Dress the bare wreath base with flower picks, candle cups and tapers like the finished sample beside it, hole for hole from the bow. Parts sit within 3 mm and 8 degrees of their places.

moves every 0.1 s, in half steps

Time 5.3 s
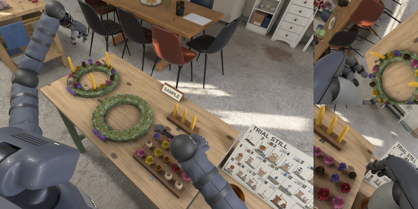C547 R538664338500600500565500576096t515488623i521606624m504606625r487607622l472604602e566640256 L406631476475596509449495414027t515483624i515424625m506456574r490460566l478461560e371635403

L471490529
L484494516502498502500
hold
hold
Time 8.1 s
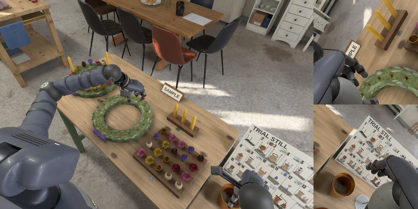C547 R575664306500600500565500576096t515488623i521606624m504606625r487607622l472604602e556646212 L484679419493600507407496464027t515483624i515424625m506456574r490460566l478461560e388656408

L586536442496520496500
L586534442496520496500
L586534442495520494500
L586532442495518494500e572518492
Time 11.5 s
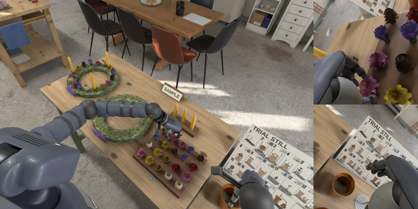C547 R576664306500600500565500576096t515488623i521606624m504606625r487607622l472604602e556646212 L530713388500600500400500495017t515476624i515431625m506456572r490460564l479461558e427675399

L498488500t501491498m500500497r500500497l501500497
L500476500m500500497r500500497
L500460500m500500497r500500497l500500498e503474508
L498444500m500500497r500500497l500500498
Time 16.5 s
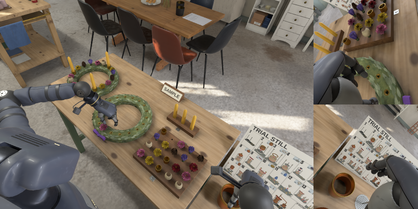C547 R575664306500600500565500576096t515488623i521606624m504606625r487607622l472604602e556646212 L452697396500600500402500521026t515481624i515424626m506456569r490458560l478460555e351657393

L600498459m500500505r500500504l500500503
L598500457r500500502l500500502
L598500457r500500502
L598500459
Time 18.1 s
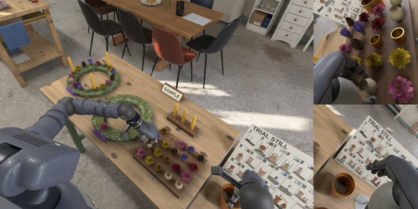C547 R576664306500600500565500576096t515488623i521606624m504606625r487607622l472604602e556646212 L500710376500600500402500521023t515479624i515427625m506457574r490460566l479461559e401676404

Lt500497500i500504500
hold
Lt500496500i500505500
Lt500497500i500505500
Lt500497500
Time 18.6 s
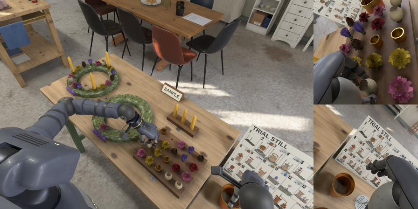C547 R576664306500600500565500576096t515488623i521606624m504606625r487607622l472604602e556646212 L500710376500600500402500521017t515476624i515431626m506457574r490460566l479461559e401676404

Lt500499500i500503499r500500499
Lt501494499i501506498m500500497r500500497l500500498
Lt501492498i501508498
L500498500t501491498m500500497r500500497l501500497
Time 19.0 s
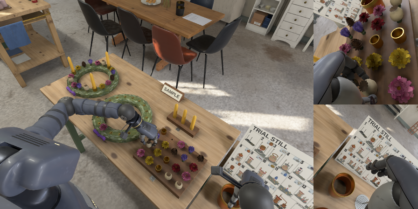C547 R576664306500600500565500576096t515488623i521606624m504606625r487607622l472604602e556646212 L500710376500600500402500521016t515476624i516433625m506456572r490460564l479461558e401676404

L500488500m500500497r500500497
L500474500m500500497r500500497l501499498
L500456500t500493499i501508498m500500497r500500497l500500498
L496440500
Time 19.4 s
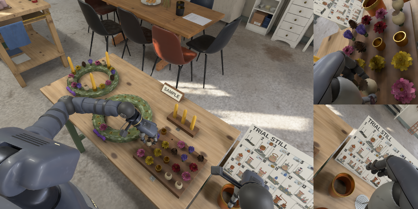C547 R576664306500600500565500576096t515488623i521606624m504606625r487607622l472604602e556646212 L500705376500600500402500521016t515475624i516433625m507456569r490460561l479460555e402674405

L479424510500498500500m500500497r500500497l500500498
L456418523
L430436536498496500500t500492498m500500497r500499498l500499498
L408462545498496500500
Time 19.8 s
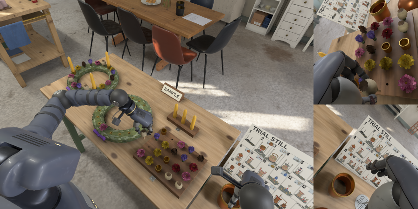C547 R576665305500600500565500576096t515488623i521606624m504606625r487607622l472604602e556646212 L491690381500600500402500519016t515475624i516433625m507456566r490460558l479460553e395667407

L397484552500494502500m500499498r500499499l500499498
L395494554500494502500
L395500552500494500500m500499498r499499499l500499499
L397500552500494500500
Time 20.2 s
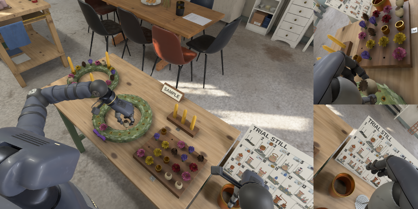C547 R576664306500600500565500576096t515488623i521606624m504606625r487607622l472604602e556646212 L469688392501600500401500515016t515475624i516433625m507455563r490459557l478459551e369662402

L397500552500494502500
L397500554498494502500t501492499r500498499
L397504554498494500500
L399506552500496500500
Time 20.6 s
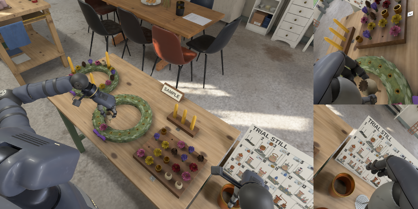C547 R576664306500600500565500576096t515488623i521606624m504606625r487607622l472604602e556646212 L447688403500600500401500510016t515475624i516433625m507455562r490457556l478458551e347653390

L408514545500496500500
L426522539
L455526525500498502500
L477524513
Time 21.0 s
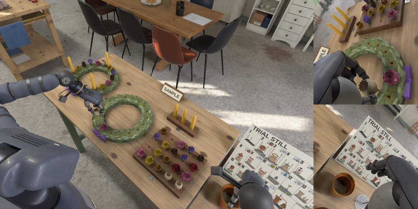C547 R575664305500600500565500576096t515488623i521606624m504606625r487607622l472604602e556646212 L432691410501600500400501508016t515475624i516433625m507455562r490457556l478458551e336644380

hold
L498504500
hold
hold
L502510500
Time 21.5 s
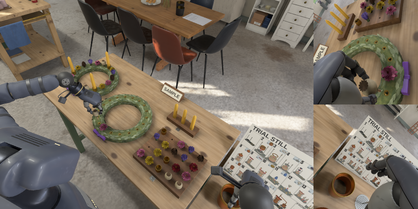C547 R575664306500600500565500576096t515488623i521606624m504606625r487607622l472604602e556646212 L430694411500600500400500508016t515475624i516433625m507455562r490457556l478458551e336644380

L502520500
L502534500
L502542500
L500540500
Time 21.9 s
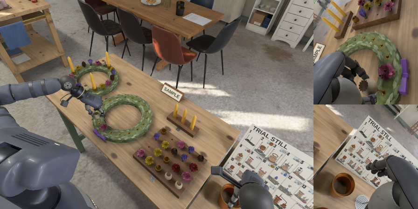C547 R576664306500600500565500576096t515488623i521606624m504606625r487607622l472604602e556646212 L430700411500600500400500508016t515475624i516433625m507455562r490457556l478458551e337645380

L500532500
L500526500
L500526498
L500522500
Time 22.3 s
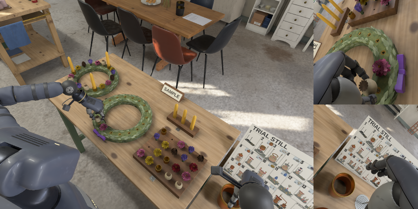C547 R576664306500600500565500576096t515488623i521606624m504606625r487607622l472604602e556646212 L430707411500600500400500508016t515475624i516433625m507455562r490457556l478458551e337645381

L500518500
L500510500
hold
hold
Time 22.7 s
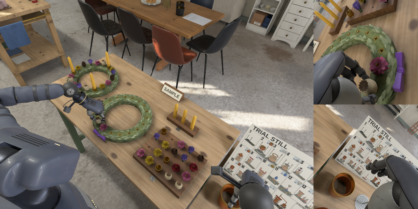C547 R576664305500600500565500576096t515488623i521606624m504606625r487607622l472604602e556646212 L430709411500600500400500508016t515475624i516433625m507455562r490457556l478458551e337646381

Lt500496499i500504499
L500498500t501500500i500501500
L500488500t500502500i500499500
L502474498t500503500i500497500
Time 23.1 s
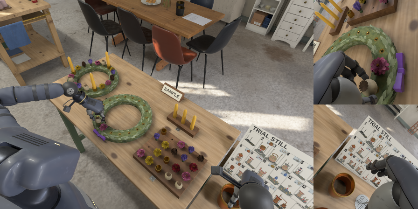C547 R576664306500600500565500576096t515488623i521606624m504606625r487607622l472604602e556646212 L430707411500600500400500508019t515477624i515432625m507455562r490457556l478458551e337645381

L511456491t499504500i500496500
L526446481500502500500t500505500i500494500m500501503r500501502l500501501
L554456460i500495500m500501507r500500504l501503503
L578474441500504500500i500496500m500501509r500501505l501502505
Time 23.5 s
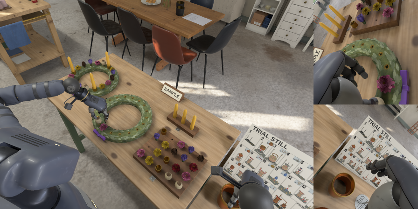C547 R575664305500600500565500576096t515488623i521606624m504606625r487607622l472604602e556646212 L438698404500600500400500509026t515482624i515425625m507456567r490457559l478460553e339647383

L589488432500506500500r500503505l500501503e554548552
L591496431500506500500m500500505r500503504l500500502
L591498431500506498500r500502503l500500502
L591502429500506498500r500500502
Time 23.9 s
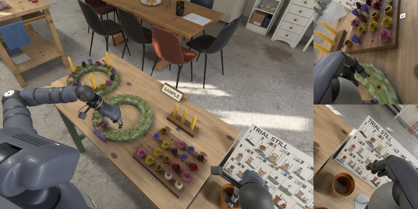C547 R576664306500600500565500576096t515488623i521606624m504606625r487607622l472604602e556646212 L458697390500600500401500514027t515482624i515424625m507457574r490461564l478461556e353658395

L591500429500506500500r500500502
L591500429500508500500l501500502
R500500500 L591504429r500499501
L589512430500506500500
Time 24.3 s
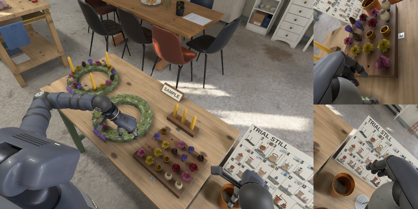C547 R576664306500600500566500576096t515488623i521606624m504606625r487607622l472604602e556646212 L477698375500600500402500518027t515482624i515424625m507456574r490460566l479461559e377668404

L581526437l500500501
L568544446500504498500
L542556465e544532493
L516558484t500497500i500503500
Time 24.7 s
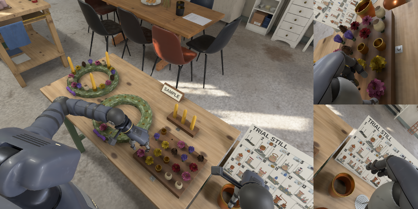C547 R576665306500600500566500576096t515488623i521606624m504606625r487607622l472604602e556646212 L490707366500600500402500521027t515482624i515424625m507456574r490459566l479461559e395676404

L502544498500500500500t500495500i500504500
L498530500t500498500i500502500
L500514500t500496500i500503500
Lt500501500i500499500
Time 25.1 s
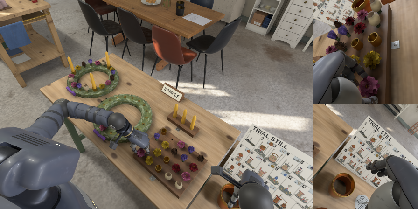C547 R575664306500600500565500576096t515488623i521606624m504606625r487607622l472604602e556646212 L490713365500600500402500521021t515478624i515428625m507456574r490459566l479461559e395679403

Li500499500
hold
Lt500496500i500504500
Lt500495500
Lt500495500
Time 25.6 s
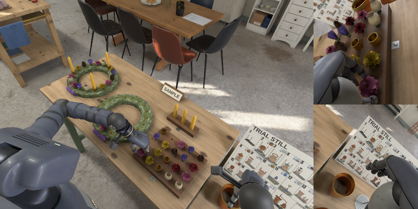C547 R575664306500600500565500576096t515488623i521606624m504606625r487607622l472604602e556646212 L490713365500600500402500521020t515477625i515429625m507456574r490459566l479461559e395679403

Lt500499500i500501500
Lt500495499i500505499m500500499r500500499l500500499
Lt501492498i501509498m500500497r500500497l501500497
L500498500t500492498
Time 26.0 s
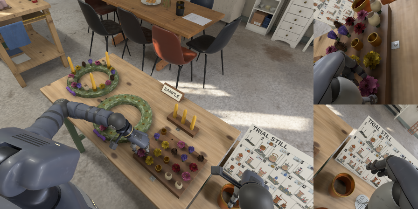C547 R575664306500600500565500576096t515488623i521606624m504606625r487607622l472604602e556646212 L490713365500600500402500521018t515476624i515430625m507456573r490459565l479461558e395679403

L500488500t500492498i501509498m500500497r500500497l501499497
L500476500m500500497r500500497l501500498
L500456500m500500497l500500498
L498440504m500500497r500500497l500500498
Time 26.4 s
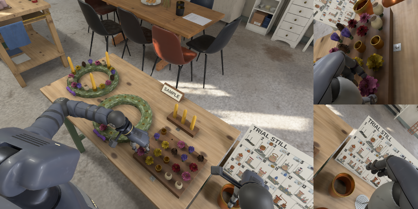C547 R575664306500600500565500576096t515488623i521606624m504606625r487607622l472604602e556646212 L490708366500600500402500521017t515475624i515430625m507456569r490460561l479461555e396677404

L490424521
L481418542m500500497r500499497l500499498
L468436570
L458462591m500500497r500499498l500499498
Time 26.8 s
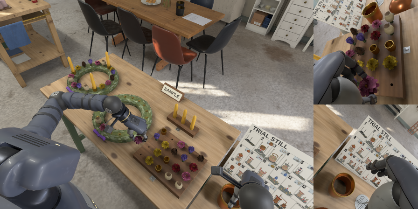C547 R576664305500600500565500576096t515488623i521606624m504606625r487607622l472604602e556646212 L486692374500600500402500521017t515476624i515430625m507456565r490459558l479460552e391668406

L451484602
L447494603
L441500599m500499499r499499499l500499499
L432500592e426478482
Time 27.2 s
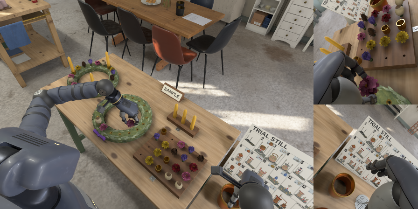C547 R575664306500600500565500576096t515488623i521606624m504606625r487607622l472604602e556646212 L476690393500600500402500521017t515476624i515430625m507456564r490459557l478459551e376665404

L421500583
L412500574
L404502563
L399500554
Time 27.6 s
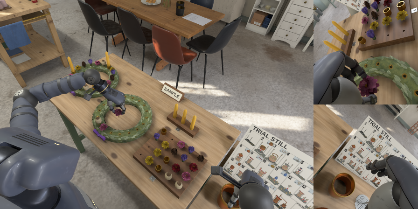C547 R575664306500600500565500576096t515488623i521606624m504606625r487607622l472604602e556646212 L459690410500600500402500521018t515475624i515430625m507455563r490458556l478458551e359660398

L394500544
L394502538
L403504531
L418508525
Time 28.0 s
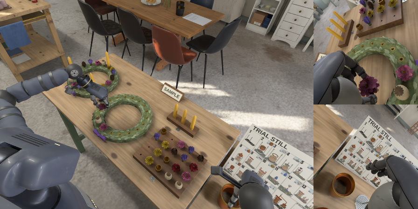C547 R575664306500600500565500576096t515488623i521606624m504606625r487607622l472604602e556646212 L434691420500600500402500521018t515476624i515430625m507455563r490458556l478458551e344652388

L446510518
L469512512
L487508506
hold
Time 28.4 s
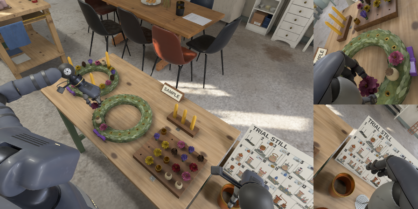C547 R575664306500600500565500576096t515488623i521606624m504606625r487607622l472604602e556646212 L426693422500600500402500521018t515476624i515430625m507455563r490458556l478458551e340648384

hold
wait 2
L500510498
L500524498
L500542498
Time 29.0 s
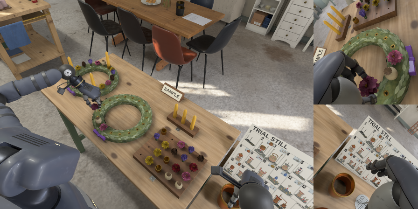C547 R575664306500600500565500576096t515488623i521606624m504606625r487607622l472604602e556646212 L426695422500600500402500521018t515476624i515430625m507455563r490458556l478458551e340648384

L500554500
L500552500
L500542500
L500534500
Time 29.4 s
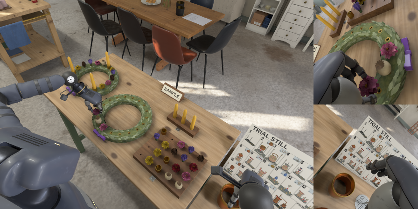C547 R575664306500600500565500576096t515488623i521606624m504606625r487607622l472604602e556646212 L426706422500600500402500521018t515476624i515430625m507455563r490458556l478458551e340649384

L500530500
L500526500
L500520500
L500510500
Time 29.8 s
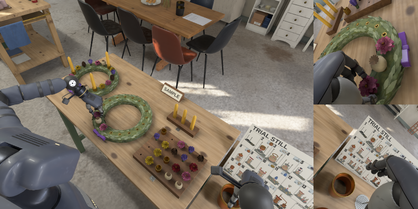C547 R575664306500600500565500576096t515488623i521606624m504606625r487607622l472604602e556646212 L426711422500600500402500521018t515476624i515430625m507455563r490458556l478458551e340650385

hold
hold
Lt500496499i501504499
L500496500t501500500i500501500
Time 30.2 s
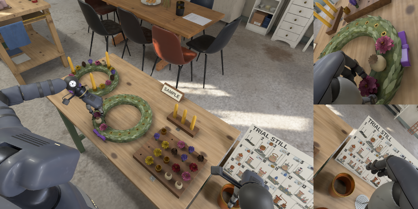C547 R575664306500600500565500576096t515488623i521606624m504606625r487607622l472604602e556646212 L426712422500600500402500521018t515476624i515430625m507455563r490458556l478458551e340650385

L500486500t500501500i500498500
L500474500t500503500i500497500
L510454497t500504500i500496500
L523440493
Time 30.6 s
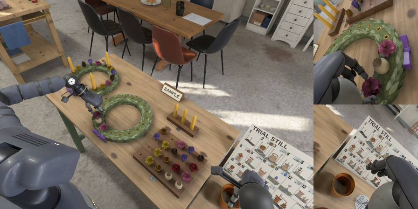C547 R575664306500600500565500576096t515488623i521606624m504606625r487607622l472604602e556646212 L427706422500600500402500521023t515479624i515427625m507455563r490458556l478458551e340649384

L557446486t500503500i500498500m500501505r500500503l500502504
L586460476t500501500i500501500m500502507r500501504l500501503
L604478472i500501500m500501508r500502507l501502506e562544547
L610492472m500500506l501501503e572542548
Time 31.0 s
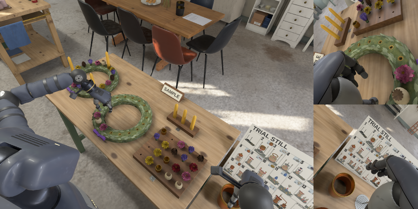C547 R575664306500600500565500576096t515488623i521606624m504606625r487607622l472604602e556646212 L442697418500600500402500521025t515481624i515426625m507457570r490459561l478460554e349656392

L609498470r500501505l500500502e582540547
L609500470m499499502r500500502l500500502e587538543
L608500472r500500502e593532538
L608500472i500499500m500500501
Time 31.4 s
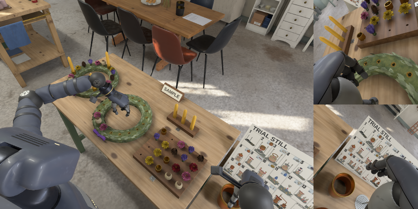C547 R575664306500600500565500576096t515488623i521606624m504606625r487607622l472604602e556646212 L466697412499600500402500521025t515481624i515426625m506456573r490460565l478461558e368664401

L609500470l501500502
L609500470
L607500470
L607500470
